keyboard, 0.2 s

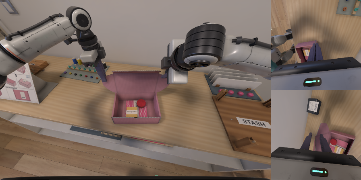R 130 281 358, 1 75 66, -1 66 -75, 36. L -161 345 380, 8 100 -1, 1 1 100, 2. Base. Head 0 49. Camera 540, 0 75 66, 100 0 0

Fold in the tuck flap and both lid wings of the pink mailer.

R> d17 f10 w9 k16 q1 j2 L> x2
